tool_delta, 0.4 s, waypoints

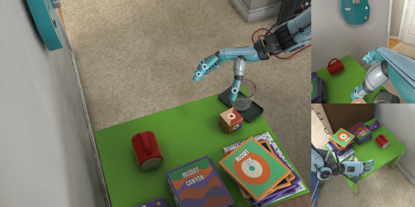R 117 852 694, -48 70 -53, -79 -9 60, 110, tips 18 -8 148, 25 120 149, 5 120 149, -15 120 144, -33 117 125. Camera 1448, -6 80 60, 100 8 0

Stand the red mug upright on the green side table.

R582581583536495456499t500500500m500500500r500500500l499503499
